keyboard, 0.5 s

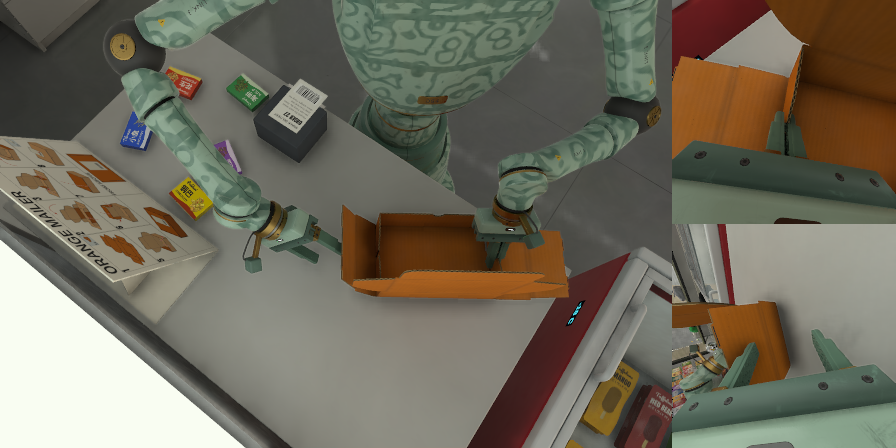R -10 894 237, 73 63 -27, -65 76 2, 75. L 330 938 233, -2 86 -52, -100 -1 2, 2. Base. Camera 970, 1 95 32, 100 -1 0

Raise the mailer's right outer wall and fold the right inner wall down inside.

R> d82 r7 s8 l1 x3 L> x2
